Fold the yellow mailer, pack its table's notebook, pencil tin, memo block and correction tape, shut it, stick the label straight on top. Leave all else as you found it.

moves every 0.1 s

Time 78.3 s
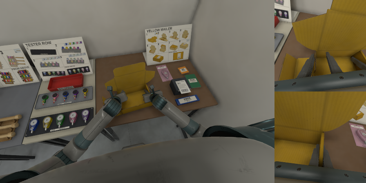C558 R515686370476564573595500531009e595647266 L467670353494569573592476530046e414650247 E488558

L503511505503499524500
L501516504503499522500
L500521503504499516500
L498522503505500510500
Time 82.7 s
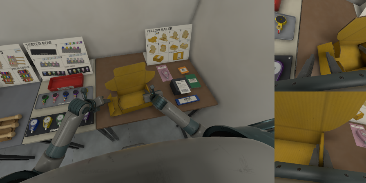C558 R516686371476564573595499531009e596647266 L444676337520584551588461529045e397646230 E488558

hold
hold
L501485496495502496460
L503471491491505492460e482490521
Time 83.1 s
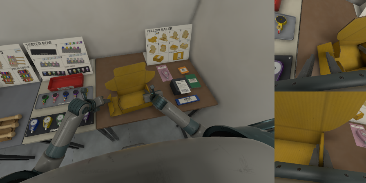C558 R516686371476564573595499531009e595647266 L444675337521584550587461529030e397646231 E488558

L510462489488507488470
L520466489487509485500
L532485488487510483500
L541506486488510481500
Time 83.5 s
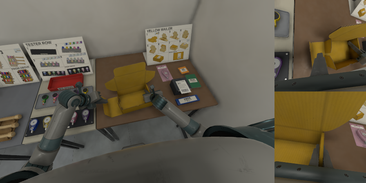C558 R516686371476564573595499531009e596647266 L448665333536585538583452528000e392643238 E488558

L539526485489510482500
L533537486491509483500
L528538494494508483500
L528532502497506483500
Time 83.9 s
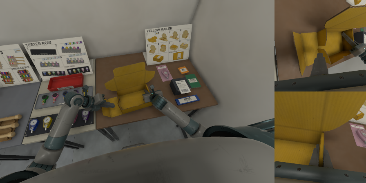C558 R515686370476564573595499532009e595647266 L459674329555580524576440525000e396645236 E488558

L533521512499504485500
L539511516500502489500
L544504513501501494500
L546501504
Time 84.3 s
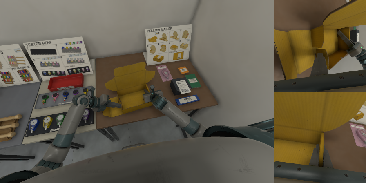C558 R516686371476564573595499531009e596647266 L470679332566572522568430523000e403648238 E488558

L543500494
L537500487
L525501488
L511501494
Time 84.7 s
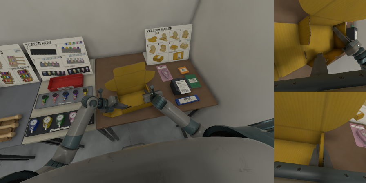C558 R515686370476564573595499532009e595647266 L481679330567571522568430522000e409650237 E488558

L493501506e499499502
L476500515e490496507
L462500515
L454500510499500501500
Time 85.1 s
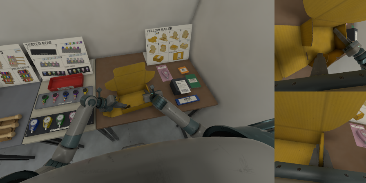C558 R515686371476564573595499532009e595647266 L479679331567571522568430522000e407649239 E488558

L451497501499500505500
L450491496499499510500
L454478497500497515500
L457468502502496520500
